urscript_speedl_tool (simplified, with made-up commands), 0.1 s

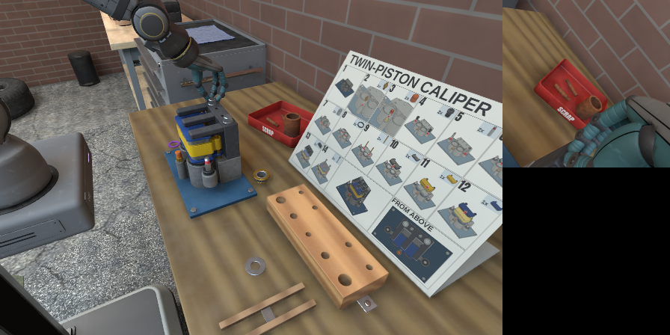R -104 283 638, 0 100 0, 82 0 57, 3, tips 18 33 103, 20 44 104, 6 54 106. Base. Camera 457, -2 62 79, 100 3 0

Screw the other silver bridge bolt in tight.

speedl(in_tool([0.000, 0.000, 0.000, 0.00, 0.00, 0.00]), a=5)
rq_move(215)
set_thumb([-0.018, -0.009, -0.003])
set_index([0.002, 0.011, 0.003])
set_middle([0.005, 0.012, -0.003])
set_base([0.000, 0.000, 0.00])
